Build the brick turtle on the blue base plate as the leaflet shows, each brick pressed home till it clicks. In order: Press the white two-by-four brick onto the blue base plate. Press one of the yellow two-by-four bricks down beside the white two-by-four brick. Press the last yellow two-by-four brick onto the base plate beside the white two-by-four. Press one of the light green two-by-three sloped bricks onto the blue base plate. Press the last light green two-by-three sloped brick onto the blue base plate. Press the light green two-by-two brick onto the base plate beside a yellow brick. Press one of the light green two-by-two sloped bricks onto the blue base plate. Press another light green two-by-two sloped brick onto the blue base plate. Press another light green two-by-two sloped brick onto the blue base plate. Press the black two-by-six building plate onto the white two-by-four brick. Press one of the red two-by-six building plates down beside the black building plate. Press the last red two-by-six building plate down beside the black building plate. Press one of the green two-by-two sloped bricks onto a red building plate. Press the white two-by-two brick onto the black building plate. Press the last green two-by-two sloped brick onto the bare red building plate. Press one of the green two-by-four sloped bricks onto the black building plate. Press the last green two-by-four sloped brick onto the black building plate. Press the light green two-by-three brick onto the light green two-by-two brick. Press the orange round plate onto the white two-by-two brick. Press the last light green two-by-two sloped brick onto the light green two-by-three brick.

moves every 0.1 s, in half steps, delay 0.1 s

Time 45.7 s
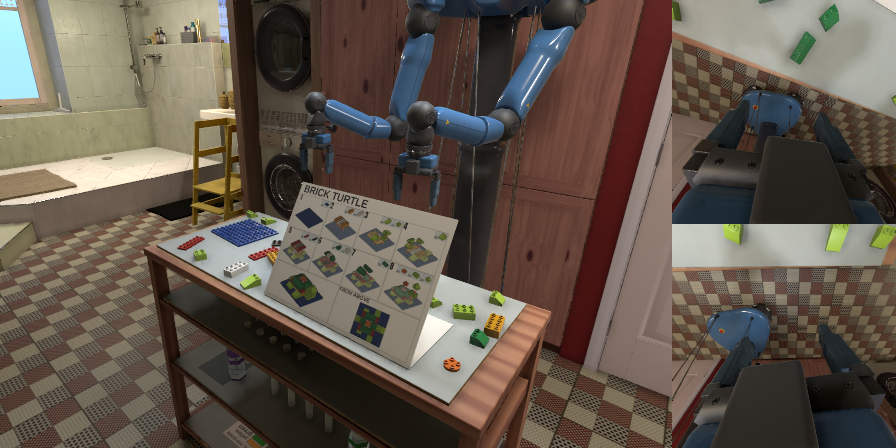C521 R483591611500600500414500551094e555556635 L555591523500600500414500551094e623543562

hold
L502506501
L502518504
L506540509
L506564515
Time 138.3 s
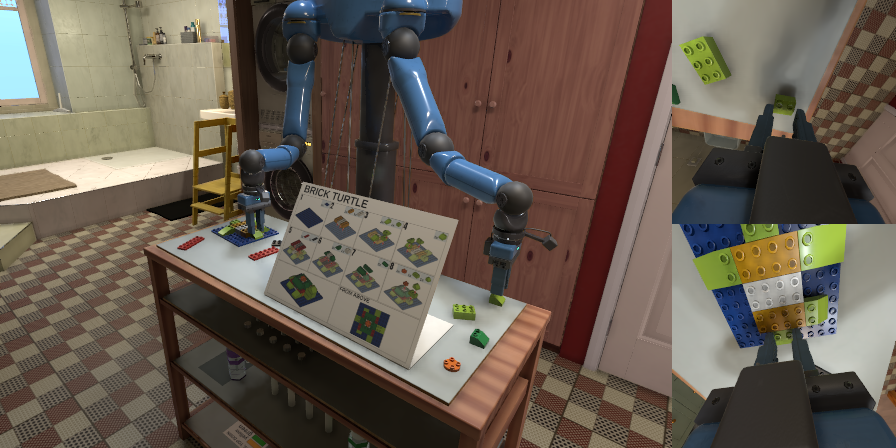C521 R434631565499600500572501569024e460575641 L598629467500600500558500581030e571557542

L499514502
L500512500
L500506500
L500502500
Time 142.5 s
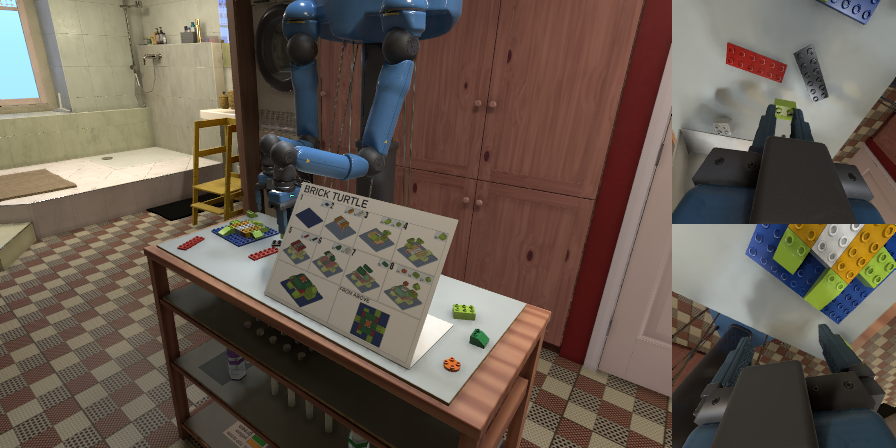C521 R444624603500600500400500502094e472579677 L460620540501600500563500578024e526575582

L415498545501564503500
L426498541502582501500
L434500539500594500500
L437500536499598502500
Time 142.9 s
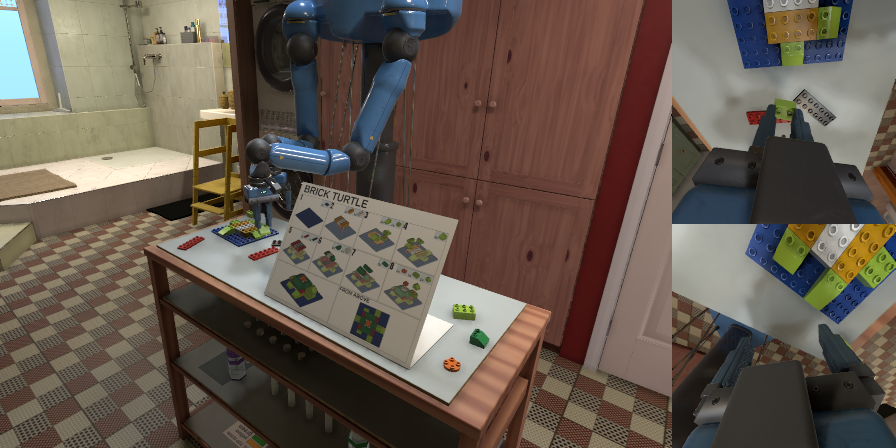C521 R444624603500600500400500502094e472579677 L441620550500600500592500540024e514571582

L440500535501600503500
L445500533502594501500
L450504529500586500500
L459506524500572500500
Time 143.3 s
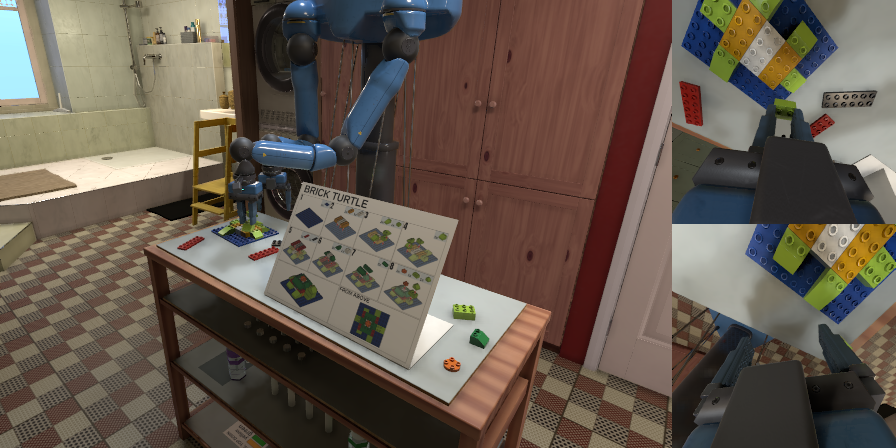C521 R444624603500600500400500502094e472579677 L430620557500600500597500476024e504566583

L469508518500554500500
L480508513499536502500
L489508508499522502500
L496508503
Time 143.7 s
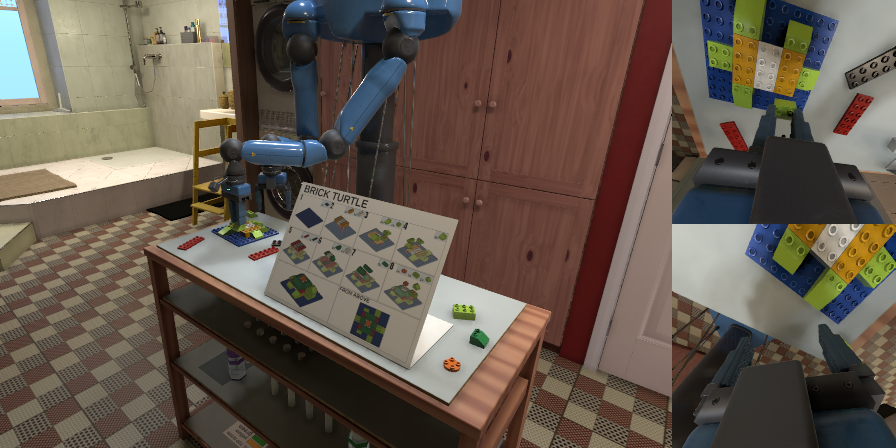C521 R444625603500600500400500502094e472579677 L421622562500600500572500431024e498562583

L498504499
L500502500
hold
hold
hold
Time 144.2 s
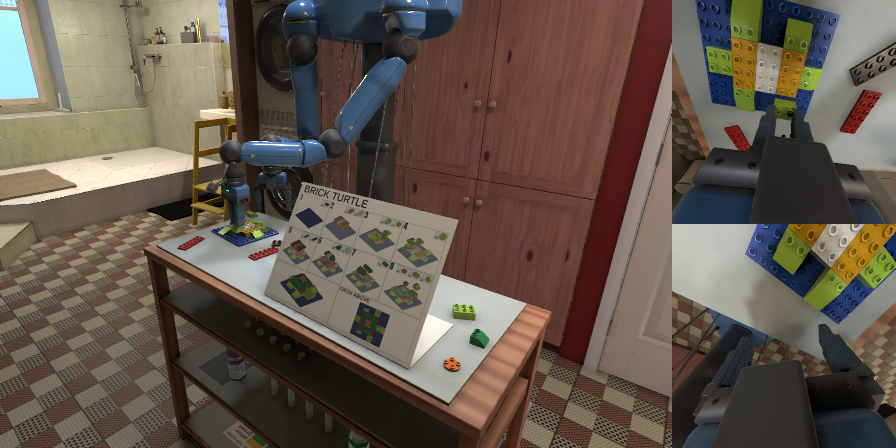C521 R444624603500600500400500502094e472579677 L420623563500600500569500428024e498561583

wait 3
L500508500499502502500
L500516500498502504500
L502524501
L502524501
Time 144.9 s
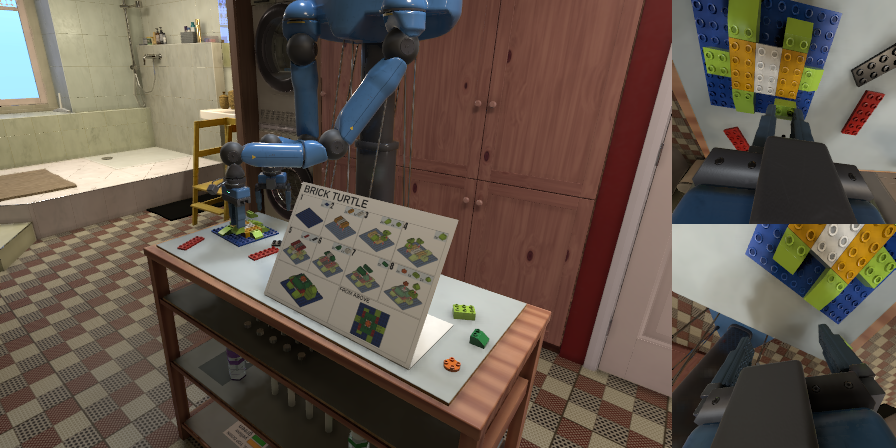C521 R444625603500600500400500502094e472579677 L420625563499600499569500427024e498562584

L502518501
L501510503
L501506503
L502506501
